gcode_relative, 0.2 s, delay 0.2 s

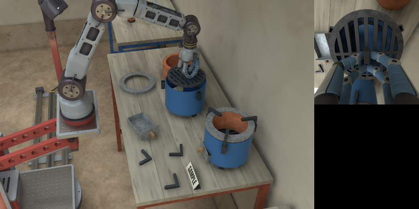R 848 -77 217, 1 0 -100, 94 34 0, 7, tips 18 -10 145, 18 13 146, -18 5 145, -18 -4 145. Base. Camera 415 -1476 1205, 15 76 -63, 98 -20 -1

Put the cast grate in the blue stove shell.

G91 G1 X-0.8 Y0.2 Z-17.0 A0.2 B-0.2 C-0.5 S0.0
